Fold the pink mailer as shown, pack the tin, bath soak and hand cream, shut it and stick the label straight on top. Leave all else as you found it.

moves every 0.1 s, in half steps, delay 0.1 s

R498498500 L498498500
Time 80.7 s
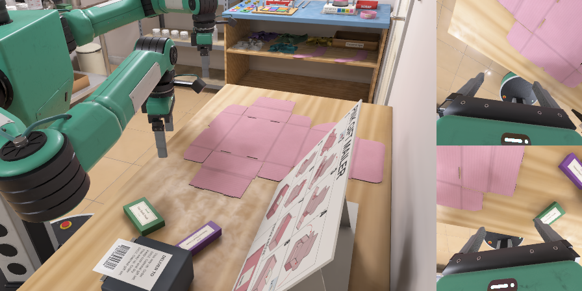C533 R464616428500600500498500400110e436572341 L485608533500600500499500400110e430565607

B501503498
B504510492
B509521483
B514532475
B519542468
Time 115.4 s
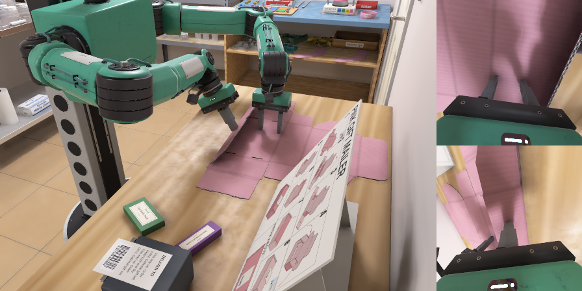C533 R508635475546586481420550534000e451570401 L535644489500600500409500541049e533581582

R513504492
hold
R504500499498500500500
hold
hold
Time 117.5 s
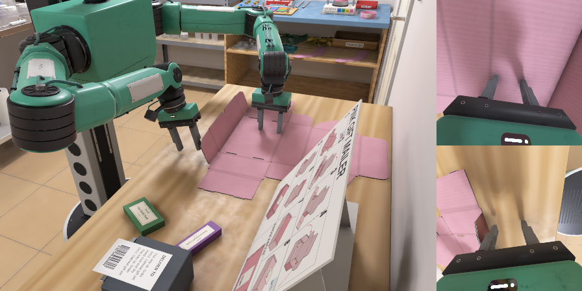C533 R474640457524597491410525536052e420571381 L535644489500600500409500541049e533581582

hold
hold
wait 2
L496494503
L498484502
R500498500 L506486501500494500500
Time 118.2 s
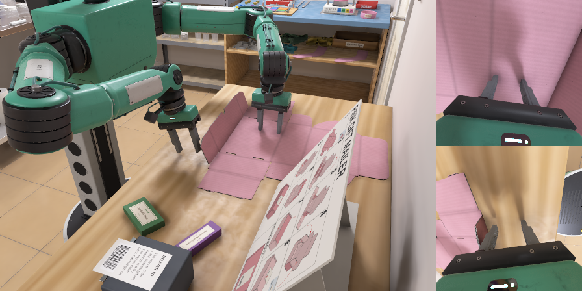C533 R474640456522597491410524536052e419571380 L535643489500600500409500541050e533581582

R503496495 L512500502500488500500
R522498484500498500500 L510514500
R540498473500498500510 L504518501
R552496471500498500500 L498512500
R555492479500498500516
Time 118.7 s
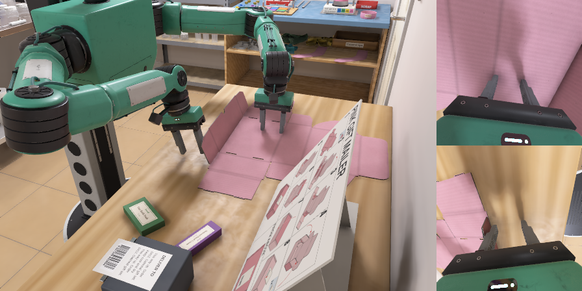C533 R478640453522597492410524535062e418571380 L537644489500600500407500536050e533582582

R552490496501500506500
R546486511504500512505e546486521 L498510502500500500500
R543484526507500519500
R542482534510500525496
R539484540510500525500
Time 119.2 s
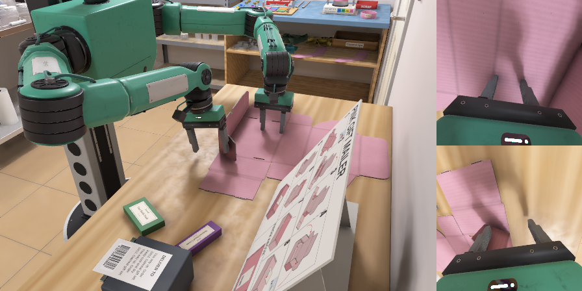C533 R491638452514599494408515535082e426569384 L537644489500600500407500536050e533582582

R531488544507500519474
R529494544504500512500
R527498544501500504475
R521500543
R513498542500500500493
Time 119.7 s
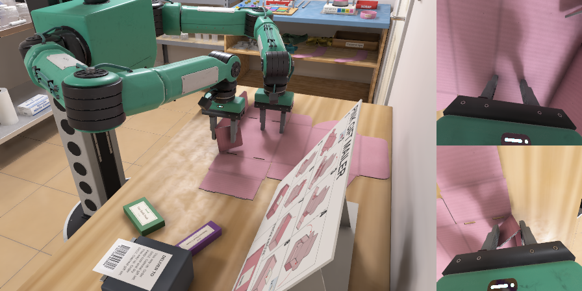C533 R499635463500600500407500536035e441569393 L537644489500600500407500536050e533582582

R502498538
R493498532
R493500517
R497500507
hold
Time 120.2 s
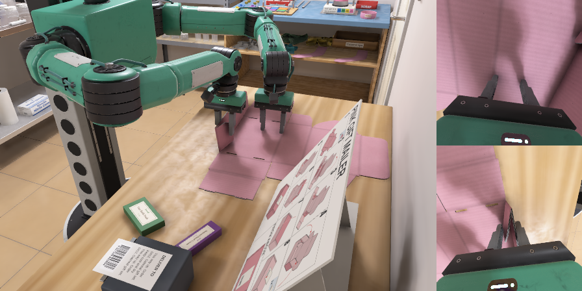C533 R500635471499600500407500536028e447569397 L537644489500600500407500536050e533582582

R498500500502500500490
R498498500500500500490
R500498500500500500491
hold
R496498503500500500497
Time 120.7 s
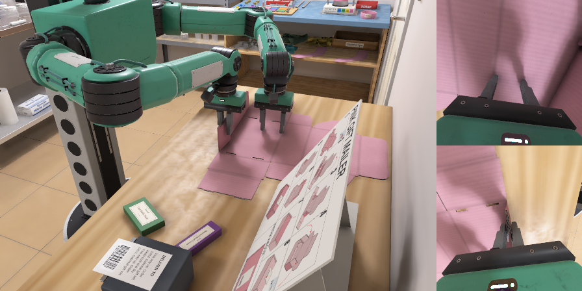C533 R500635471500600500407500536012e447569397 L537644489500600500407500536050e533582582

hold
hold
hold
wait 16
R498498500500498502522
hold
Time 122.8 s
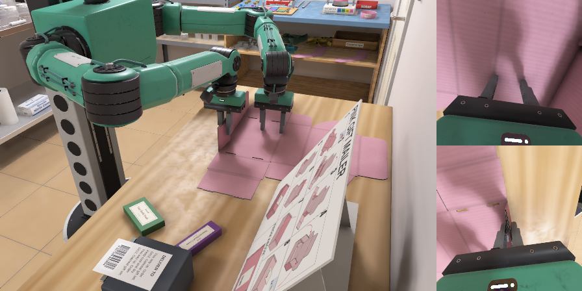C533 R500635471501600499407501537011e446569397 L537644489500600500407500536050e533582582

hold
hold
R497500492502500500524
R492500477e482494487
R486498454500500500525e463494472
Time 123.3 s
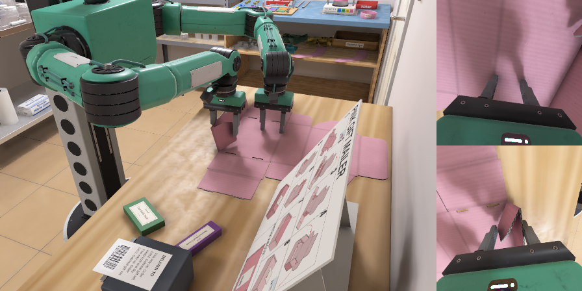C533 R500635470500600500407500536058e446569397 L537644489500600500407500536050e533582582

R479492434498500498500
R475474433497500494504
R476444449496500490500
R483430470496500490500
R492442489
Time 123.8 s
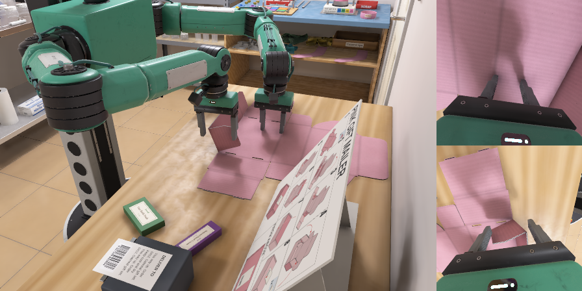C533 R495630457504600499407505536082e433566388 L537644489500600500407500536050e533582582

R498464498
R500484502498500500500
hold
hold
hold
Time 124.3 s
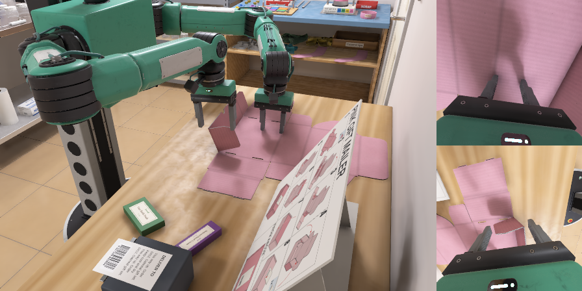C533 R494621455507600497407507536082e430562387 L537644489500600500407500536050e533582582

R544496507500500502494 L505468517499500496500
R587492512503500504488e561496537 L511426531499500494500
R610492519 L513396542497500492500
R606496519501500504494 L502398548497500492500e499444547
R599516520 L477416558497500492500
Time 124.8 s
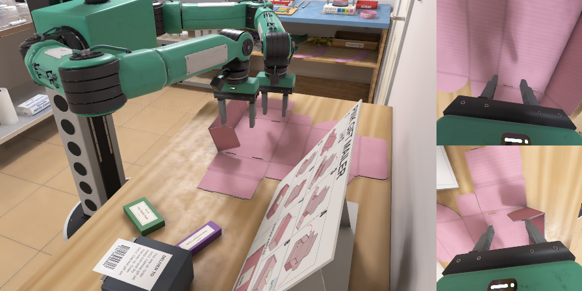C533 R511620458504600499407504536064e440561393 L539629495504600498407504536050e534576587

R589538522500500502494 L454440566497500492500
R562570522502500502500 L433468572497500492500
R534588523502500502497 L423486573497500492500
R511584518502500502500 L416498572497500492500
R504562513 L415500573499500492500e488494561
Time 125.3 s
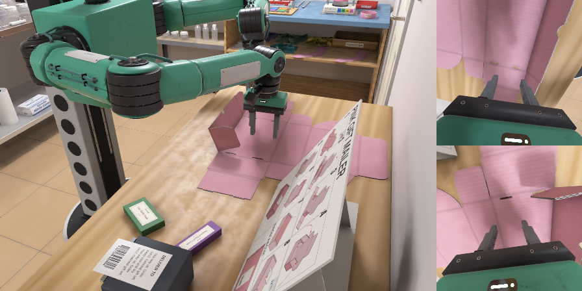C533 R528633463501600500407501536055e455569405 L527618511511599495407512536050e532569605

R501530508500500500500e512514512 L415502573499500494500
R498510502 L416506570499500494500
L427528562497500494500
L439558550497500494503
L462586530499500494500
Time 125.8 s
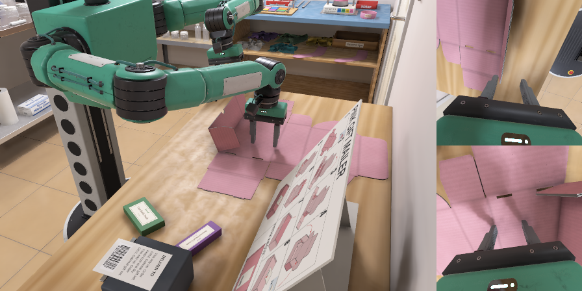C533 R528641465500600500407500536055e457573407 L505623530518598492409520535050e528569619

L486596512499500494500
L496572501499500494500
L498538500
L496510499
L496504501
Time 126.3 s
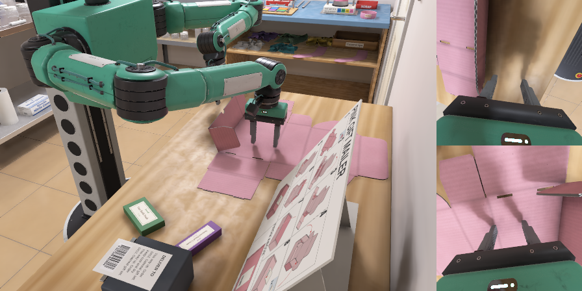C533 R528642465500600500407500536055e457573407 L502640532523597492409524535053e528580621

hold
hold
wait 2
L498496498
R496498499
hold
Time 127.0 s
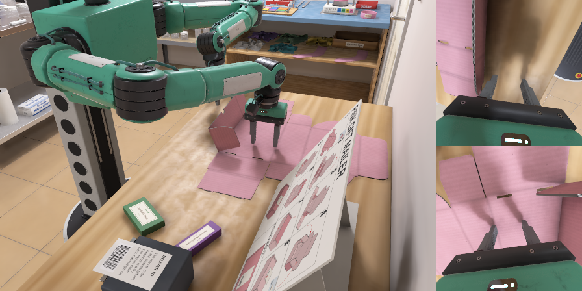C533 R528642465500600500407500536055e457573407 L502640532523597492409524535053e528580621

hold
hold
R498510498 L514498502e496492513
R496520499e502512502 L533500501500500500503
R496520499e502516502 L548498494
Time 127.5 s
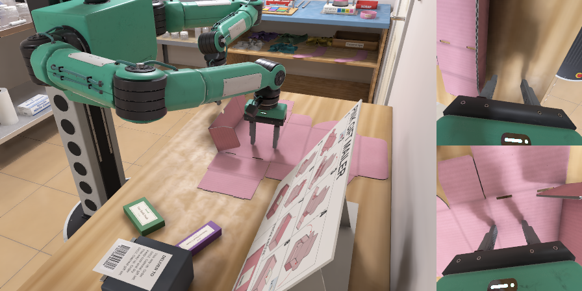C533 R528643464500600500407500536055e457573407 L504639533523597492409524535053e528579621

R496514499e502520502 L550498486500500500515
R498508498e500508500 L550490474
L541490467500500502511
L528486459504500512500
L515484453510500523500
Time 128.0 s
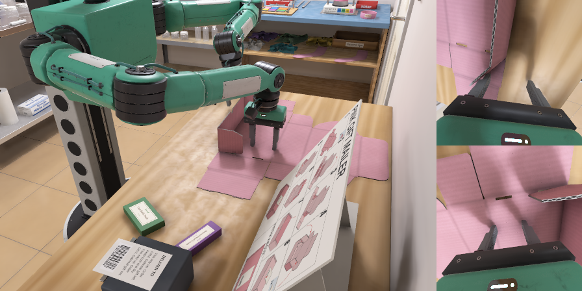C533 R528644464500600500407500536055e457574407 L516638527521597492409522535082e528578622

L503482445511500529500
L497482442510500527485
Re503506504 L493488444507500517500e514492435
L491494447504502510475
L490498451
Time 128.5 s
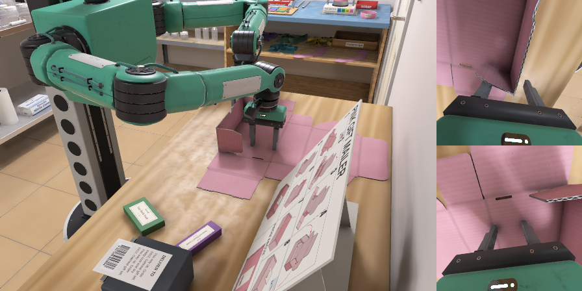C533 R528644464500600500407500536055e457574407 L517635514501600500407501536056e532577606

L485498456500500500482
L478498463
L473498470
L477500483
L485500492
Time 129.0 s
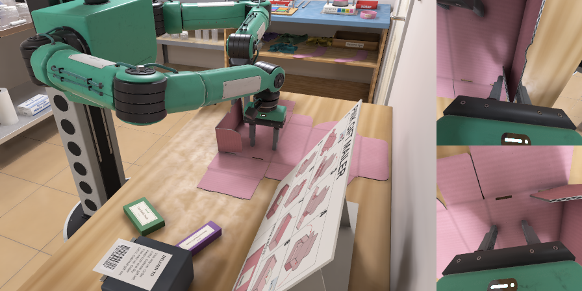C533 R528644464500600500407500536055e457574407 L512635504500600500407500536028e533577595

hold
hold
L498498500500500500490
L498498500500500500490
L498498500500500500490
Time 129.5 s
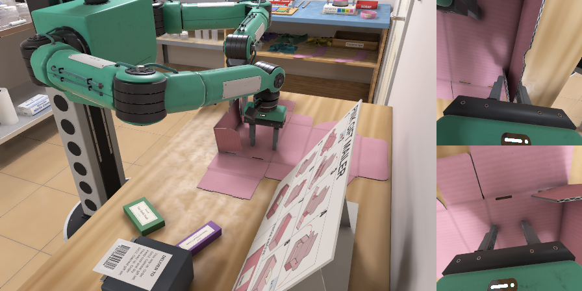C533 R528644464500600500407500536055e457574407 L511635504500600500407500536028e533577593

L500498500500500500491
hold
hold
hold
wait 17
L498500500500500502521
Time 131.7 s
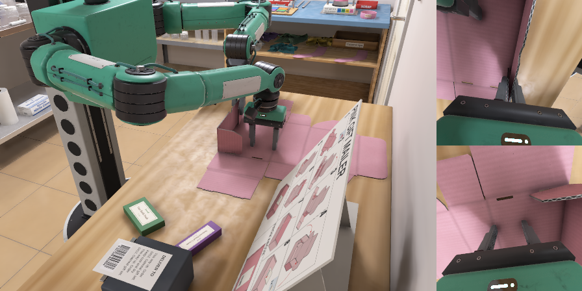C533 R528644464500600500407500536055e457574407 L511635503500600500407500536011e533577593

hold
hold
hold
L504498510500500500525
L512498522
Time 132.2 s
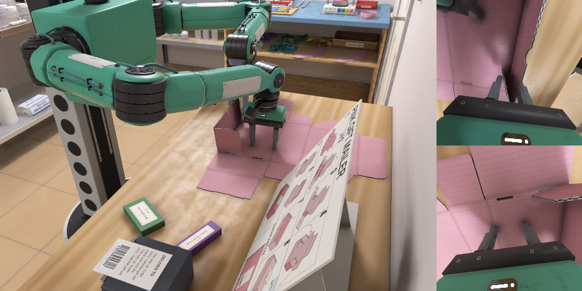C533 R528644464500600500407500536055e457574407 L511635504500600500407500536042e533577593

L521496543500500498526
L530492562499500496500
L527472565497500494504e489482573
Re504510499 L517444552496500490500e488464561
L505432532496500490500
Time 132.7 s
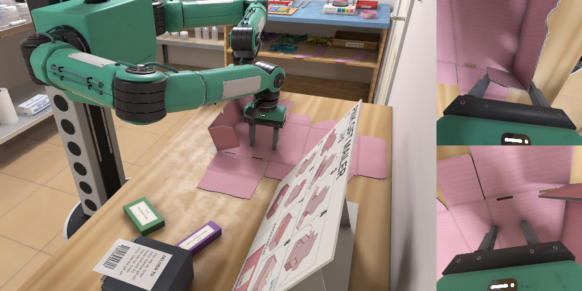C533 R528644464500600500407500536055e457573407 L517631517503600498407503536082e532576607

L500444514
L500460502500500498500
L498482498
hold
hold
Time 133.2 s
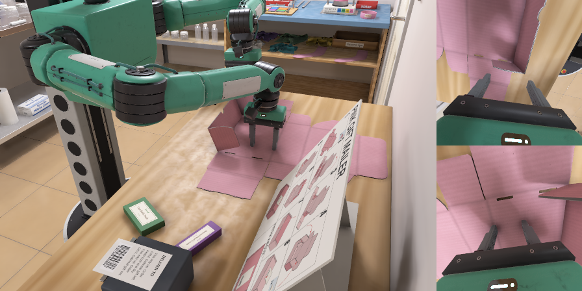C533 R528644464500600500407500536055e457574407 L517621519507600497407507536082e530569612

hold
hold
L500500500
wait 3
R475508508
R454508516
R458510515
hold
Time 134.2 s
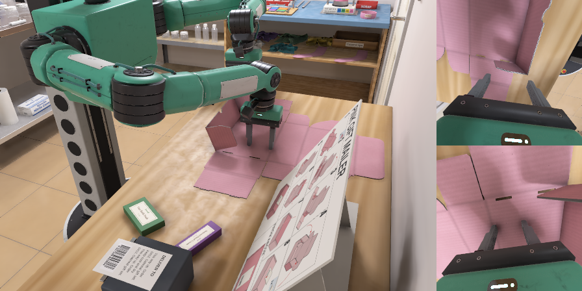C533 R524644466500600500407500536055e455574405 L517621519506600497407507536082e530569612

hold
R494508501
R496504499 L502500500500498500493
R507484491500494500500 L514498502500486500500
R517462479500486500493 L531496505500472502491
